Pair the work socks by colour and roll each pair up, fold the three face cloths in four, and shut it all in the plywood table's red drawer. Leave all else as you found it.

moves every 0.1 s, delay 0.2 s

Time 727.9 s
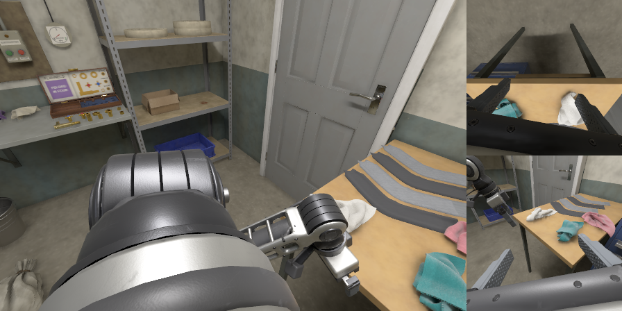C535 R591591239513527595598484492110e566557119 L556621312537592513468500595110e474607300 E571534

R533501500523532521500e487542514
R530503494523533522500e484543517
R530501487526534526500e482541519
R532499477532536532500e480539521
R532500467539537538500e478536522
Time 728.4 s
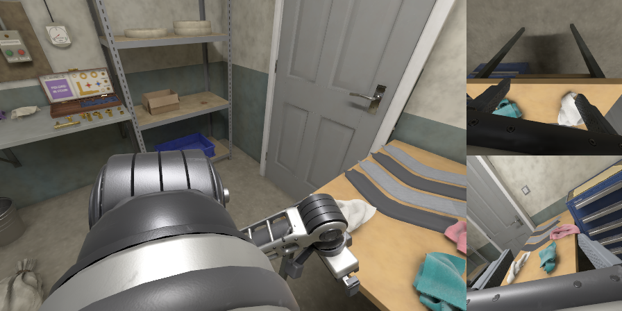C535 R611590239563503578571540442110e561576126 L556621312537592513468500595110e474607300 E571534

R528505460543537541500e477533522
R520513456544536540500
R509520456544535538500
R499526459542533537500
R490529464539532535500
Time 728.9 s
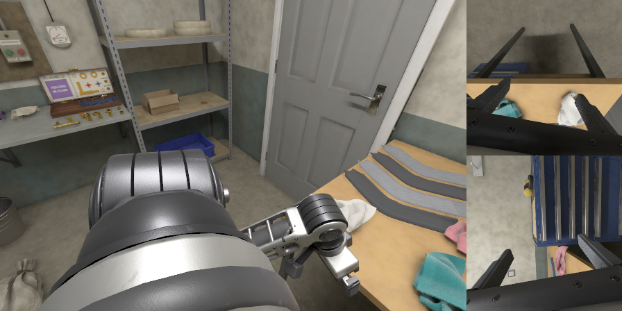C535 R626594219593523529482596479110e550593137 L556621312537592513468500595110e474607300 E571534

R483530469534531532500e479515516
R477530474530529530500e480512514
R473528478526527528500e480511513
R470524482523525525500e481510513
R470520485519522523500e482508511
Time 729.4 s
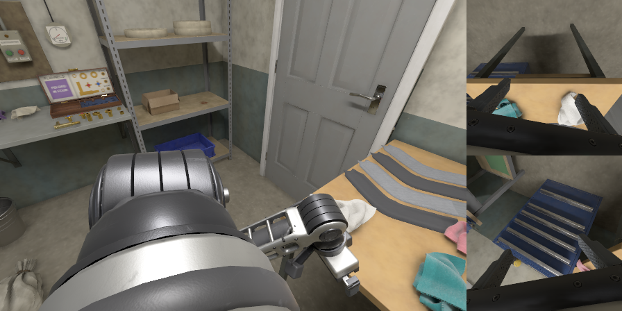C535 R617610202574567508443556560110e537603145 L556621312537592513468500595110e474607300 E571534

R472517488516519521500e485506510
R475514491513517518500e487504509
R477511493510514515500e489504507
R481508495508511512500e491503505
R486505497505508509500
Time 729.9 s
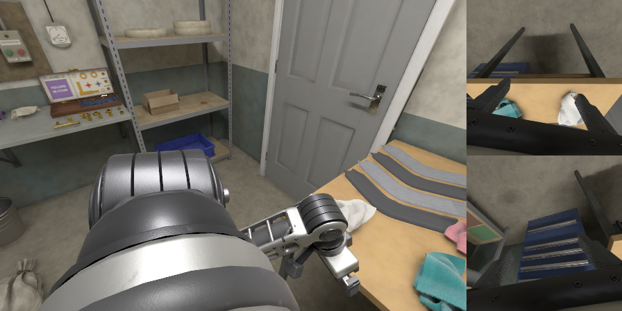C535 R602619195546588510458511590110e528606151 L556621312537592513468500595110e474607300 E571534

R491503498503505505500
R496501499502503502500
hold
R500500500
hold
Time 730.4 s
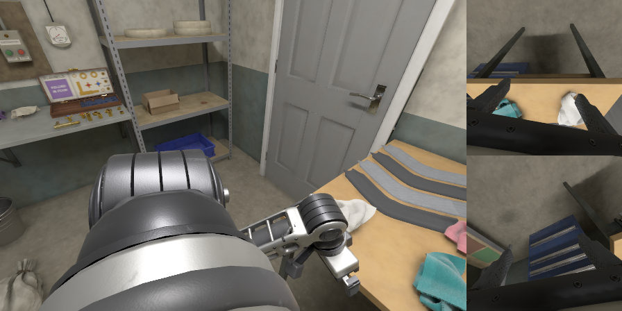C535 R597621193537592513468500595110e524607153 L556621312537592513468500595110e474607300 E571534

hold
B500500501
B500500505
B500500511
B500500517
B500500523
B500500530
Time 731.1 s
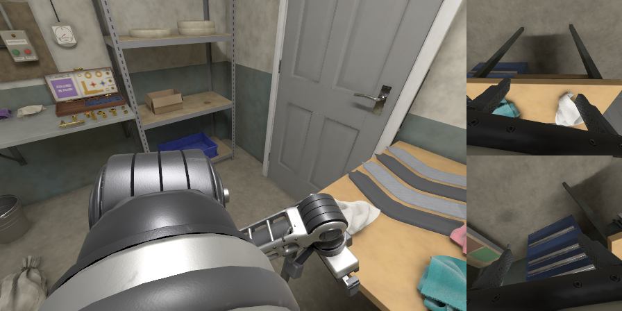C535 R597621193537592513468500595110e524607153 L556621312537592513468500595110e475607300 E571534

L499500500 B500500536
B500500541
R500500501500499500500 B500500546
B500500551
B500500556
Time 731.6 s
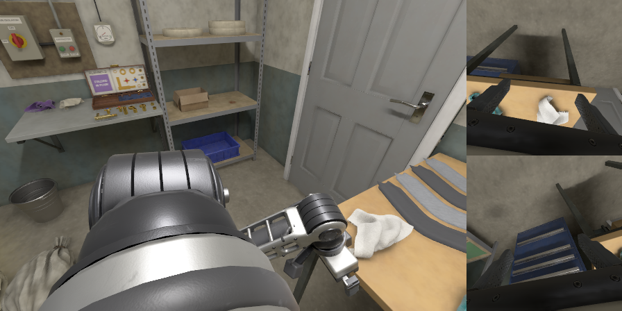C535 R597621193537592513468500595110e523607152 L556621312537592513468500595110e475607300 E571534

L500500501 B500500561
B500500565
B500500569
B500500572
B500500575
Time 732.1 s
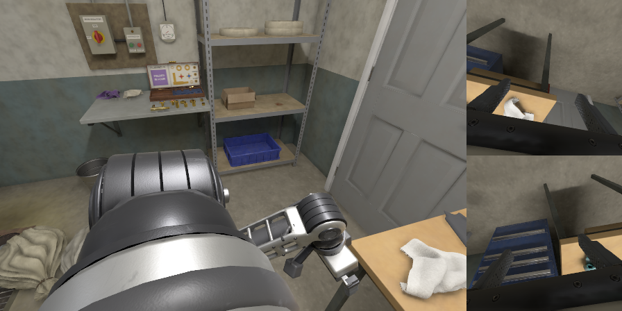C535 R597621194537592513467500594110e522607152 L556621312537592513468500595110e476607300 E571534

B500500578
L499500500 B500500581
B500500583
R500500501 B500500584
B500500585
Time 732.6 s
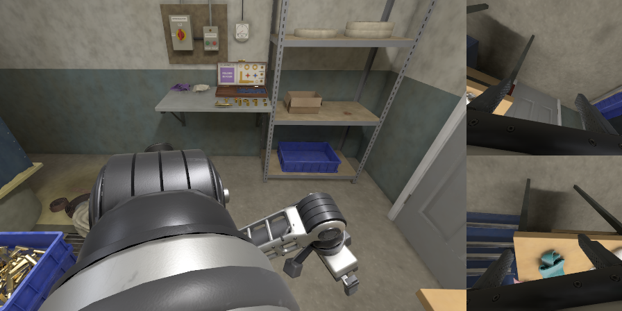C535 R597621194537592513467500595110e522607152 L556621312537592513468500595110e476607301 E571534

B500500585
L500500500500499500500 B500500585
B500500585
L500500500500500500500 B500500585
B500500584
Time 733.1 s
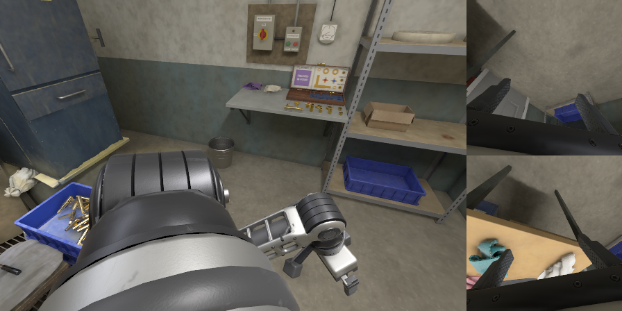C535 R597621194537592513467500595110e522607152 L556621312537592513467500594110e476607300 E571534

B500500582
B500500579
B500500576
B500500574
R500500499 B500500571
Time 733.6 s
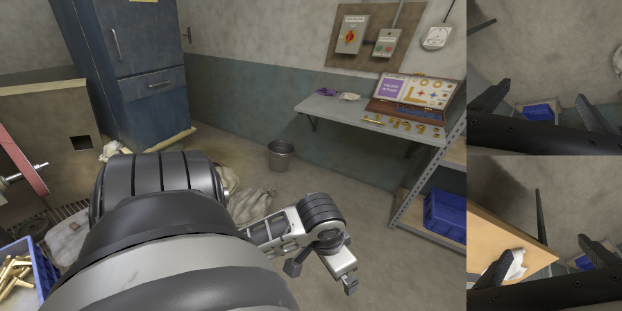C535 R597621194537592513467500595110e522607152 L556621312537592513467500595110e476607300 E571534

B500500567
B500500563
L501500499 B500500558
B500500554
B500500549
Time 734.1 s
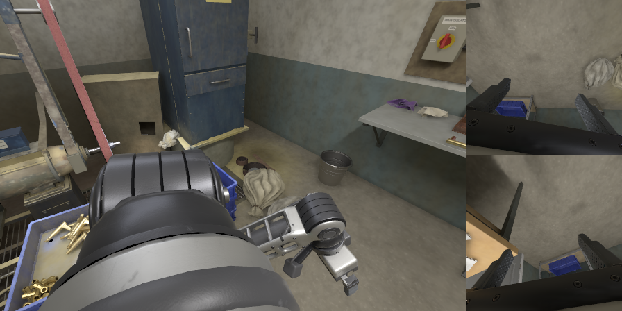C535 R597621194537592513467500595110e523607152 L556621312537592513467500595110e475607300 E571534

B500500544
B500500538
B500500532
R500500499 B500500526
B500500520
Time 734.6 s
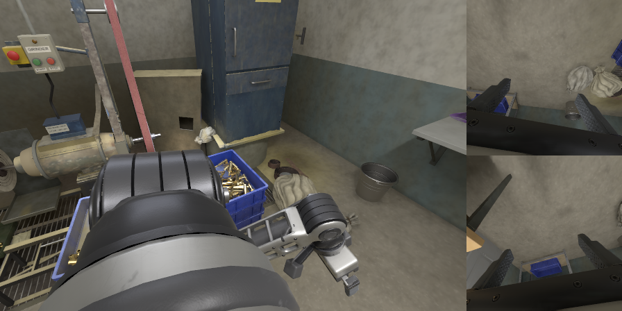C535 R597621194537592513467500595110e523607152 L556621312537592513467500595110e475607300 E571534

B500500514
L501500500 B500500508
B501500503
B504500500
B509500500
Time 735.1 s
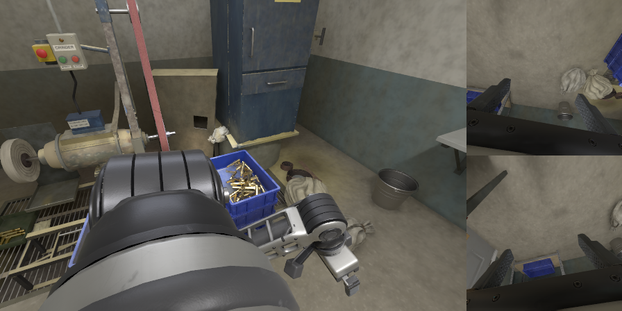C535 R597621193537592513467500594110e524607152 L556621312537592513467500595110e474607300 E571534

B515500500
B521500500
B527500500
B532500500
B537500500
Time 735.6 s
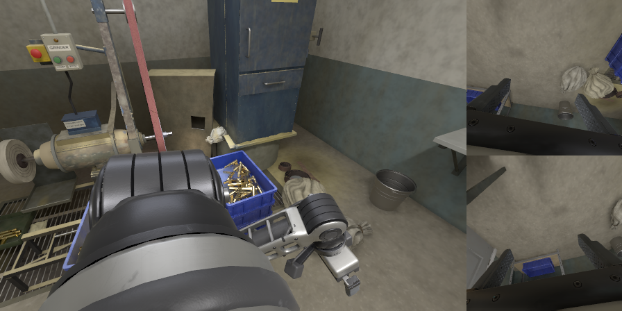C535 R597621193537592513467500595110e523607152 L557621312537592513467500595110e473607300 E572534

B542500500
B547500500
B551500500
B555500500
B558500499
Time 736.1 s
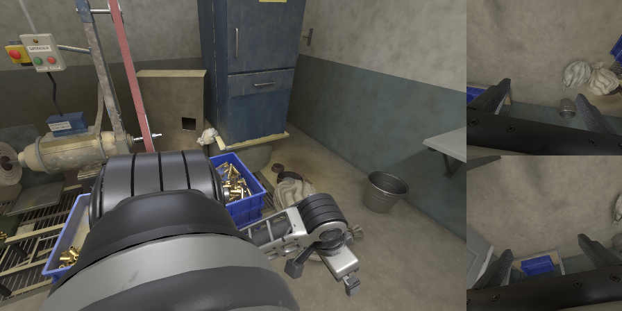C535 R597621193537592513467500595110e522607152 L556621312537592513467500595110e472607299 E572534

B561500499
B565500500
B568500500
B570500500
B571500500
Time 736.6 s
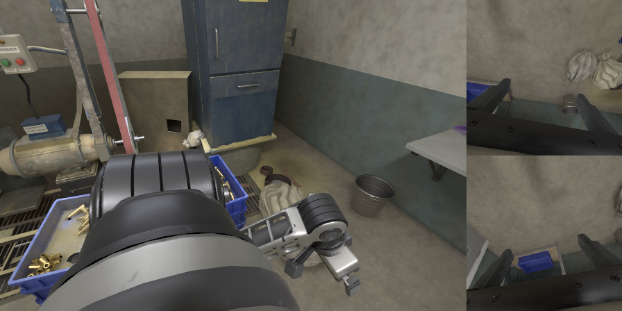C535 R597621193537592513467500595110e521607151 L557621312537592513467500595110e471607299 E572534

B573500500
B574500499
B574500499
B574500500
B574500500
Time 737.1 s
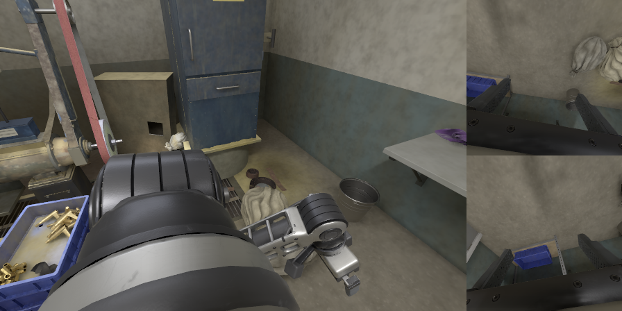C535 R597621193537592513467500594110e520607151 L556621312537592513467500595110e470607299 E571534

B573500500
B572500500
B570500500
B568500500
B566500500
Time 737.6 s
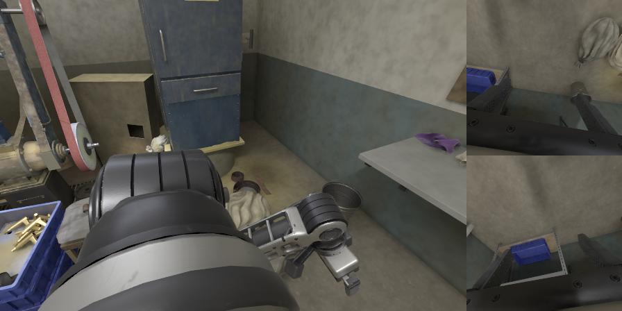C535 R597621193537592513467500594110e524607152 L556621312537592513467500595110e474607300 E571534

B563500499
B559500499
B555500500
B552500500
B548500500
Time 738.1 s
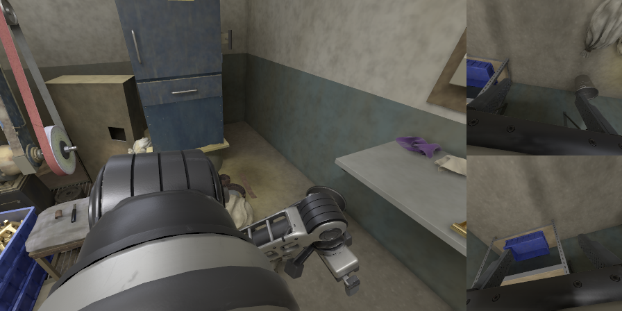C535 R597621193537592513467500594110e521607152 L556621312537592513467500595110e471607299 E571534

B543500500
B538500500
B533500500
B528500500
B523500500
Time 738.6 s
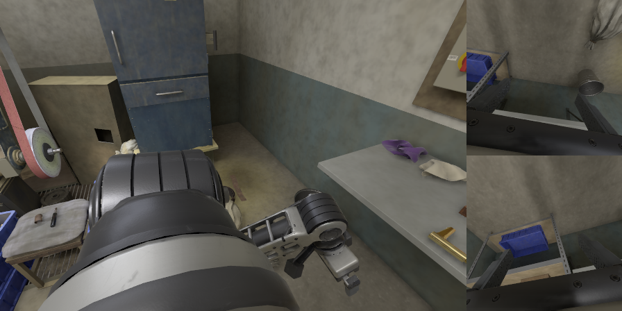C535 R597621193537592513467500594110e522607152 L556621312537592513467500595110e473607299 E571534

B517500500
B511500500
B505500500
B502500499
B502500496
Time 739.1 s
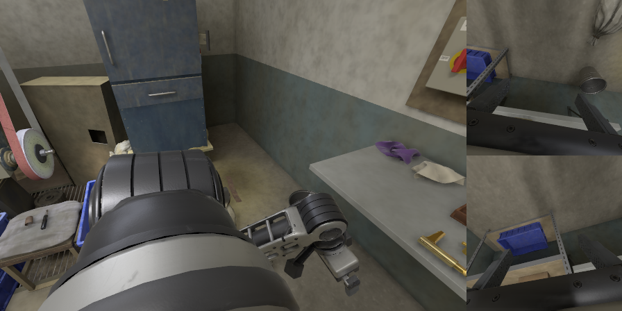C535 R597621193537592513467500594110e524607152 L556621312537592513467500595110e474607300 E571534

B505500492
B507500488
B509500484
B511500480
B514499477
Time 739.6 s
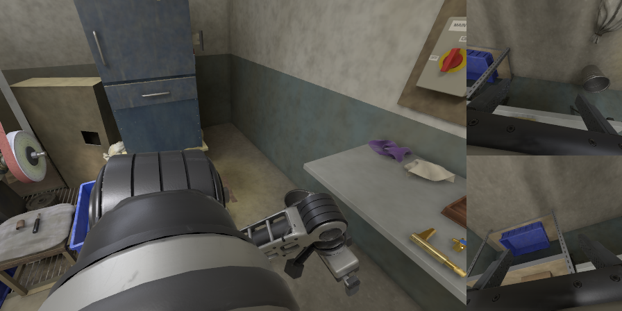C535 R597621193537592513467500595110e524607152 L556621312537592513467500595110e474607300 E572534

R500500499 L501500499 B516499473
B518499469
R500500499500501500500 B520500465
B522500462
L500501500500501500500 B524499459
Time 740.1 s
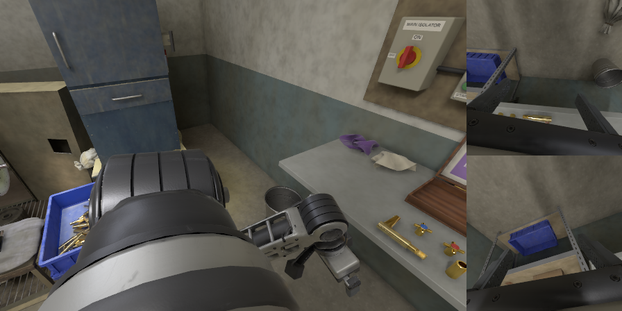C535 R597621193537592513467500595110e524607152 L557621311537592513467500595110e473607299 E571534

B526499455
L500500500 B528499451
B530499448
L501500500 B531498446
B533498443
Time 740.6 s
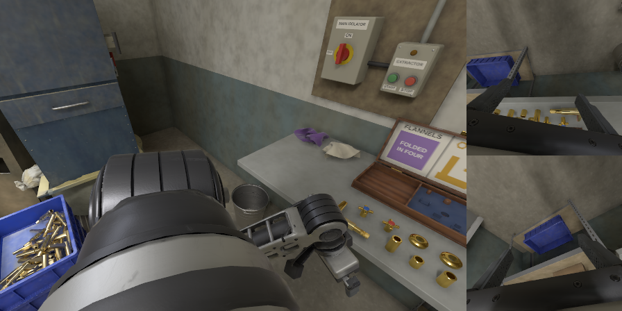C535 R597621193537592513468500595110e524607152 L557621311537592512468500595110e471607299 E572534

B535498439
B537498436
B538497434
B539497431
B541497429
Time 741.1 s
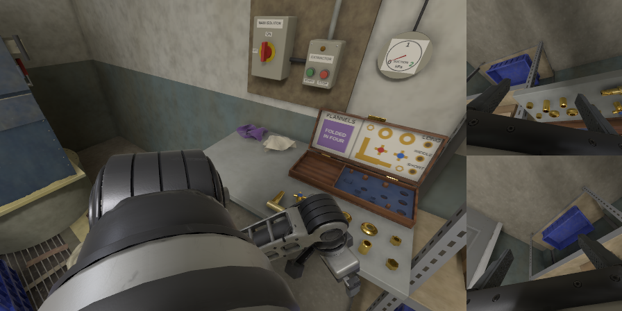C535 R597621193537592513468500595110e524607152 L557621311537592512468500595110e471607299 E571534

B542498427
B543497424
R500500499 B544497422
B546497421
B547497419
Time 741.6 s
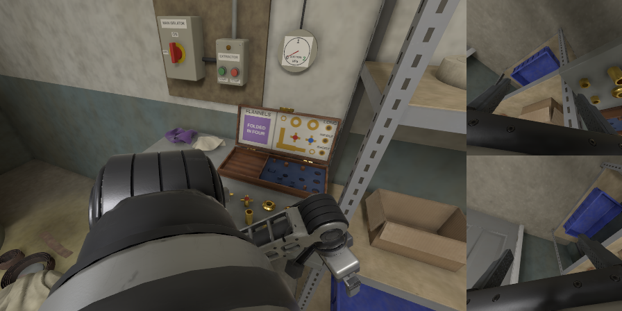C535 R597621193537592513468500595110e524607152 L557621311537592512468500595110e470607299 E572534

B547496418
B548496416
B548496415
B549496414
B550496414
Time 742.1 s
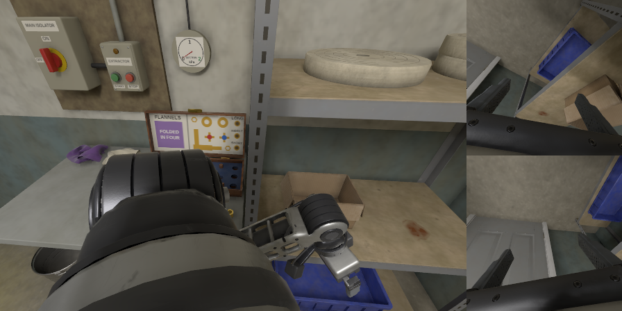C535 R597621193537592513468500595110e524607153 L557621311537592513468500595110e470607299 E572534

B550496413
B550496412
B550496412
B551496412
B551496412
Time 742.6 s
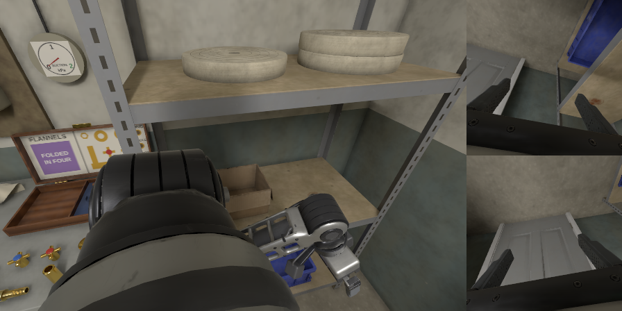C535 R597621193537592513468500595110e524607152 L557621311537592512468500595110e469607298 E571534

B550496412
B550496413
B549496413
B549496414
B549496415
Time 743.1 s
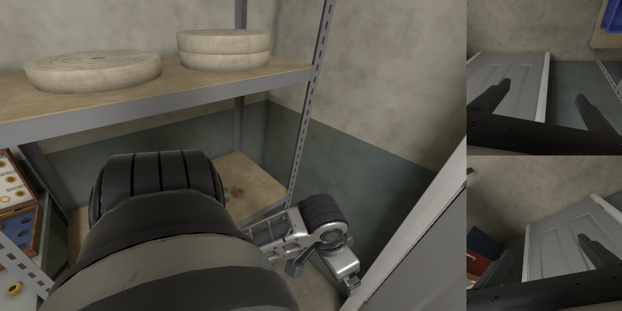C535 R597621193537592513468500595110e524607152 L557621311537592513468500595110e470607298 E572534

B548496416
B547496417
B547497419
B546497421
B544497422
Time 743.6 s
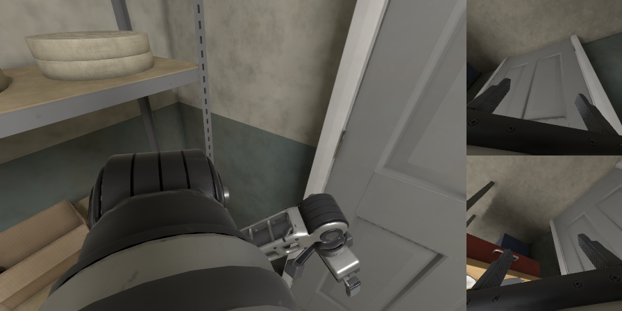C535 R597621193537592513468500595110e524607152 L557621311537592512468500595110e475607300 E571534

B543497424
B542497426
B541497428
B540497431
B539498433
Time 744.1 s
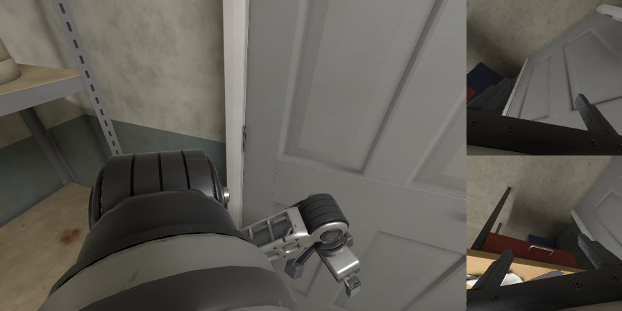C535 R597621193537592513468500595110e524607152 L557621311537592512468500595110e470607299 E571534

B537498436
B535498439
B533498442
B532499444
B530499447
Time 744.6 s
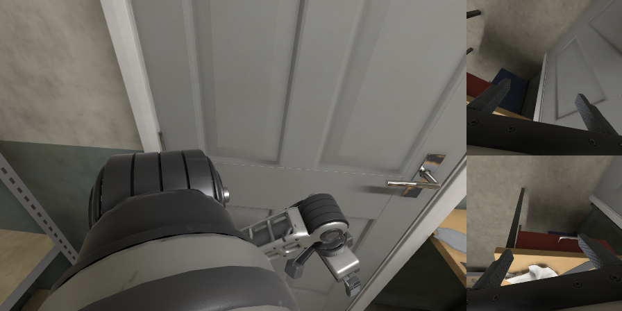C535 R597621193537592513468500595110e524607152 L557621311537592513468500595110e471607299 E571534

R500500501 B528499451
B526499455
B524499458
B522499461
B520499465
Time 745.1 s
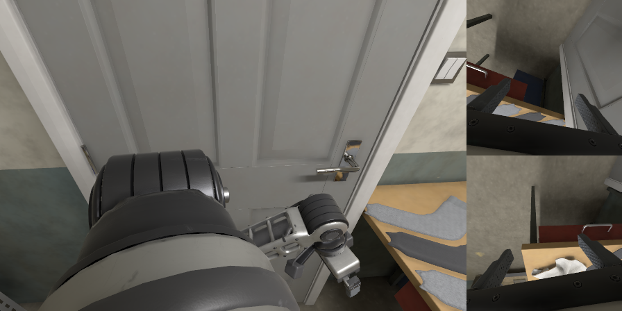C535 R597621193537592513468500595110e524607153 L557621311537592513468500595110e472607299 E571534

L499500500 B519499468
B516500472
B514500476
B512500480
B510500483
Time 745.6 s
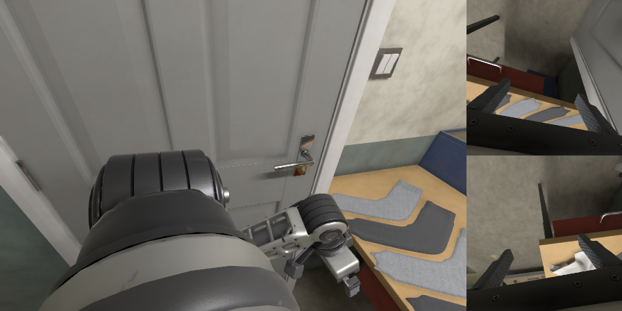C535 R597621193537592513468500595110e524607153 L556621311537592513468500595110e473607300 E571534

R500500501 B507500487
L499500501 B505500491
hold
hold
hold
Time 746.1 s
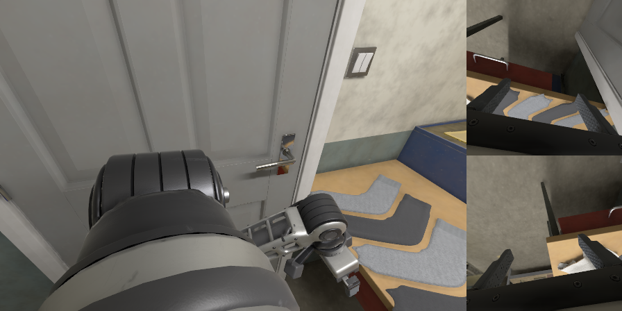C535 R597621193537592513468500595110e524607153 L556621312537592513468500595110e474607300 E571534

hold
hold
hold
E486503
E460509
E426518
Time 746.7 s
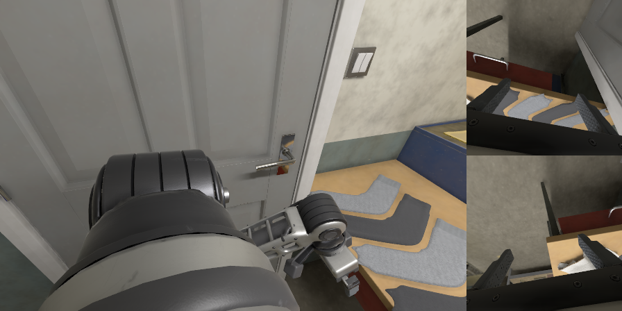C535 R597621194537592513468500595110e524607153 L556621312537592513468500595110e474607300 E571534

E394525
E371531
E359533
E362533
E378529
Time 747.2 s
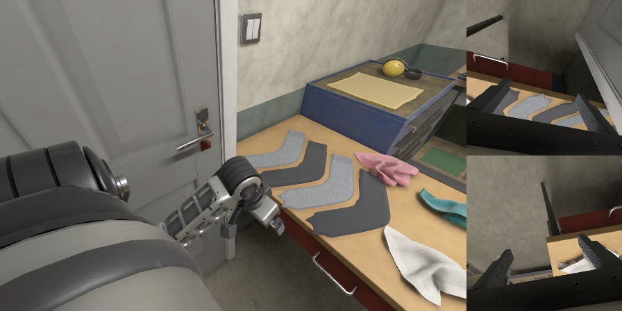C541 R601619242527592528428500570110e555605173 L511619329527592528428500570110e443605281 E544541

E406522
E442514
hold
hold
hold
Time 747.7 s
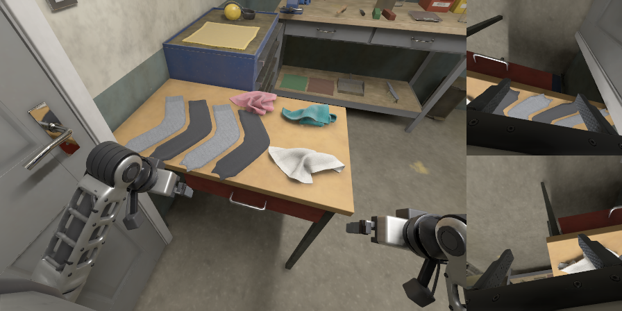C549 R579616294508592538402500522110e576602211 L457616321508592538402500522110e424602244 E513548

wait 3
E499501
E490516
E475542
E461568
E457576
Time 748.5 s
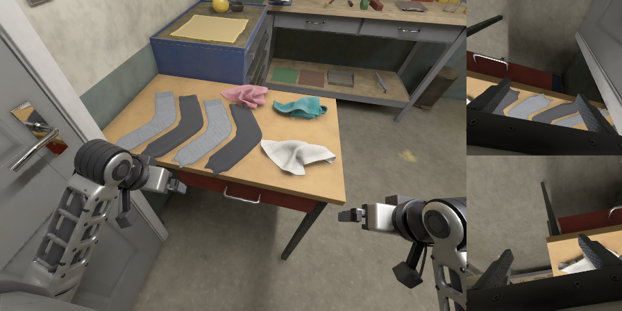C551 R576615297507592539402500518110e577601214 L453615319507592538402500518110e423601241 E510551

E466561
hold
hold
hold
hold
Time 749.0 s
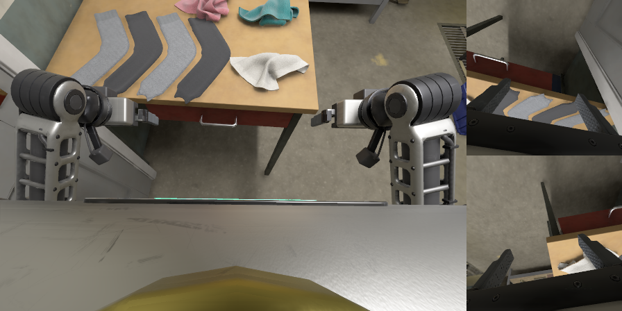C569 R563609314500592539400500500110e578595232 L438609314500592539400500500110e422595232 E500568

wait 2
R498500500500499500492 L500500500500500500492
R487498499499493499500 L503498502
R476497498497486498490 L506496504500501500490
R471496497496482498500 L508496505501501500500
R470496497496482498492 L508496505501501500492
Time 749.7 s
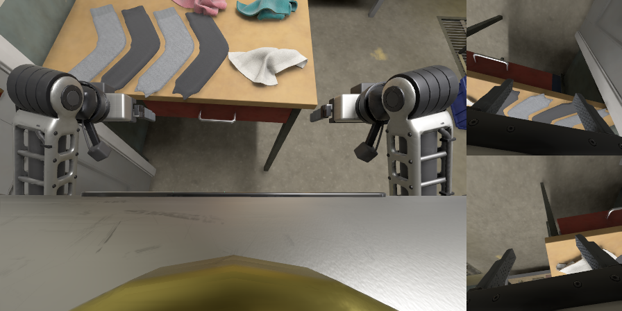C569 R560609315499592539400500496102e578595234 L438609314500592539400500500102e422595233 E500569

R469496497497482498500 L507495504
R469496497497482498493 L507495504500501500493
R470496497496482498500 L507496505501501500500
R470496497496482499492 L507496505501500500492
R470496497497482499500 L508495505
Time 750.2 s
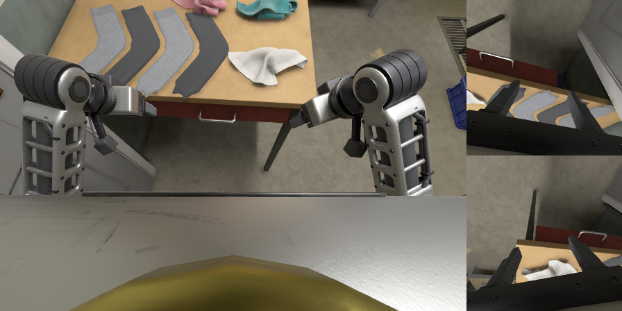C569 R544607313491595531407503463080e577595243 L442606317500592540400500502080e424596237 E500569

R471496497497482498492e501494527 L508495504501501500492
R470496497496482498500e505491531 L507496504
R471496497496482498493e503489532 L507496505501501499493
R471496497497482498500e501489531 L507496505
R472496497497482498492e498488531 L508496504500501500492
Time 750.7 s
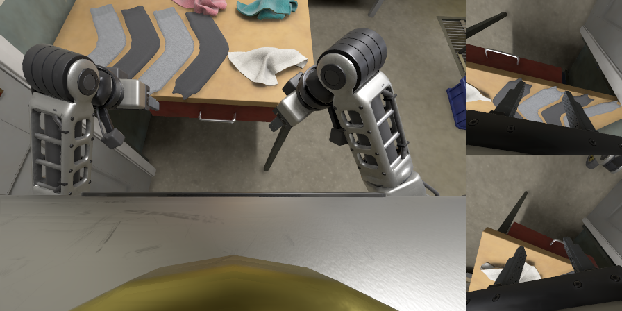C569 R528604311486597520425503434064e576593257 L446604319501591541400499503064e426596241 E500569

R471496497496483499500e494488530 L508495504
R473496497496484499500e491489526 L507496504501501500500
R483497498498489499500e493493516 L504497503
L501499501
hold
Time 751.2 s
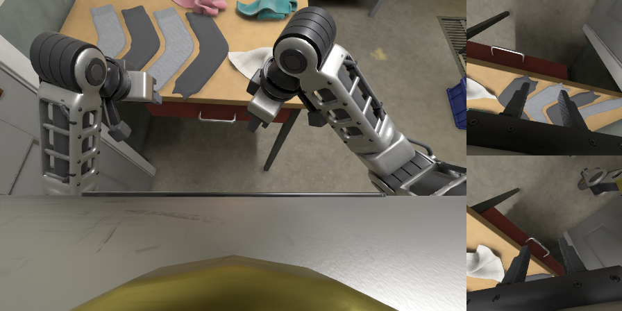C569 R512602309485598509451500413049e573587273 L450602322502591542400500504049e428596245 E500569

hold
B500500505
B500500518
B500500536
R499500500 L499500500 B500500551
